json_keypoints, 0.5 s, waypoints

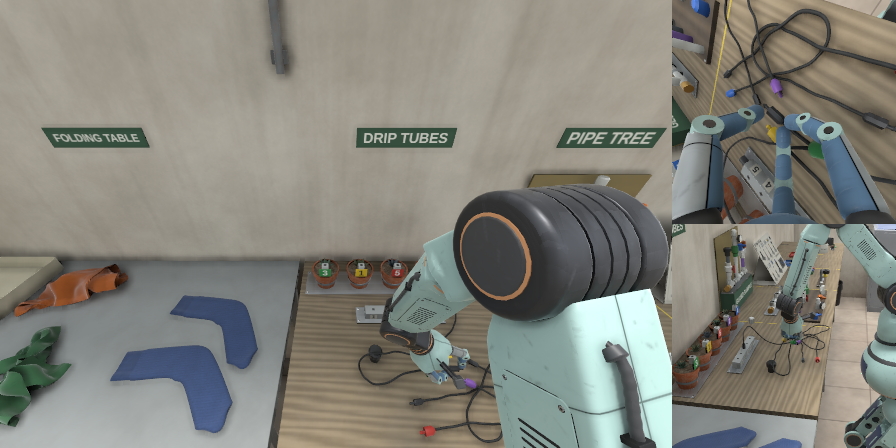R 362 -69 898, 2 -59 -81, 7 81 -59, 19, tips 0 -34 147, 8 4 146, -9 4 146. Base. Camera 60 210 1550, 82 0 -58, 0 -100 0
{"arm": {"points": [359.7, 1.5, 995.1, 361.0, -85.0, 909.7, 363.8, -53.3, 886.6], "thumb": [0.0, -34.0, 146.9], "index": [8.3, 4.4, 146.4], "middle": [-8.6, 4.1, 146.0]}, "base": [0.0, 0.0, 0.000]}

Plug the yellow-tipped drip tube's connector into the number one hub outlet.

{"arm": {"points": [351.2, -24.1, 1056.2, 360.6, -85.9, 953.0, 369.0, -65.1, 944.2], "thumb": [0.0, -34.1, 146.9], "index": [4.7, 3.7, 145.0], "middle": [-4.4, 3.3, 144.0]}, "base": [0.1, 0.0, 0.000]}
